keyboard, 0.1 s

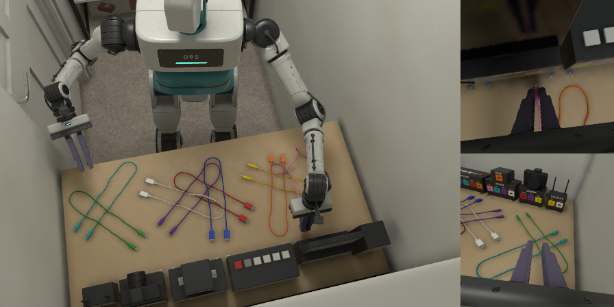R -413 1307 467, 33 50 -80, -92 0 -39, 18. L 336 1384 288, 7 96 -29, -98 0 -21, 11. Base. Camera 2255, 5 93 37, 100 -5 0

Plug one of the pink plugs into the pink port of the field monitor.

L> d1 s2 x11
